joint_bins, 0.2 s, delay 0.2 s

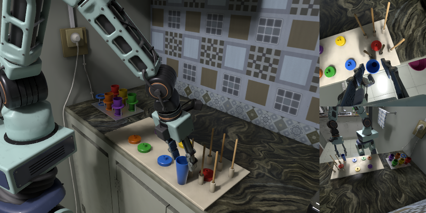R joints 108 27 37 122 0 23 -54, 212 -424 103, 32 -12 -94, -38 -93 0, 60. Torso joints 390. Base. Camera -378 -642 560, 81 41 -42, 46 -89 2

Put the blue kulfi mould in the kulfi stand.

128 128 128 128 128 128 128 112 128 128 128 128
